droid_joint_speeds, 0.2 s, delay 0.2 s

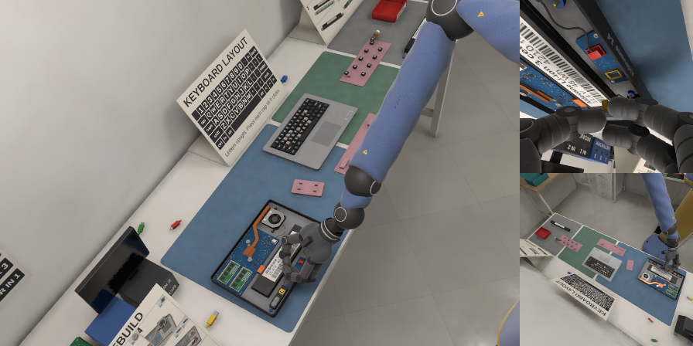R joints 89 3 -135 101 -4 -27 3, 652 294 57, 28 63 -73, -96 25 -15, 0, tips 0 -12 159, 15 10 161, -15 7 158. Torso joints 835. Base. Camera 89 583 1239, 58 -28 -77, -58 -80 -14

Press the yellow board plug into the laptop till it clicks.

[-0.09, 0.10, 0.17, -0.10, -0.14, 0.30, -0.63, 1.00, 0.000, 0.000, 0.000, 0.000, 0.000, 0.000, 0.000, 0.000, 0.000, -0.004, 0.000, 0.000, 0.00]
